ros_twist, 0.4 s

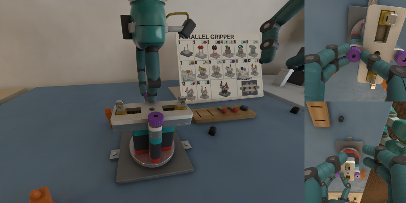R 344 -250 223, 0 31 -95, -100 -8 -2, 24, tips 0 -21 145, 12 20 147, -12 20 147. L 411 -43 146, 0 0 -100, -100 -3 0, 15, tips 0 16 145, 12 -16 146, -12 -16 146. Base. Head -9 30. Camera 197 -14 249, 85 -14 -51, -16 -99 0

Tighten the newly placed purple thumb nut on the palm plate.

right_twist: {linear: {x: 0.000, y: 0.000, z: 0.000}, angular: {x: 0.00, y: 0.00, z: 0.00}}
right_gripper: {position: 0.024}
right_thumb: {thumb_x: 0.000, thumb_y: 0.000, thumb_z: 0.000}
right_index: {index_x: 0.000, index_y: 0.000, index_z: 0.000}
right_middle: {middle_x: 0.000, middle_y: 0.000, middle_z: 0.000}
left_twist: {linear: {x: 0.002, y: 0.004, z: -0.001}, angular: {x: 0.00, y: -0.03, z: -2.01}}
left_gripper: {position: 0.000}
left_thumb: {thumb_x: 0.000, thumb_y: 0.004, thumb_z: 0.003}
left_index: {index_x: 0.000, index_y: -0.005, index_z: 0.003}
left_middle: {middle_x: 0.000, middle_y: -0.004, middle_z: 0.001}
cmd_vel: {linear: {x: 0.000, y: 0.000}, angular: {z: 0.000}}
head: {pan: 0.00, tilt: 0.00}
